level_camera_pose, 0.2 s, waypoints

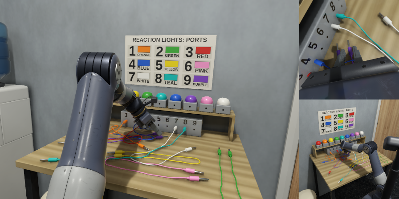R 48 319 852, 63 75 20, 30 0 -96, 26. Base. Camera 1175, 1 20 98, 100 -3 0
R512580463563575520530500404026 B500500500

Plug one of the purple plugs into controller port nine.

R512583463564575519529500404026
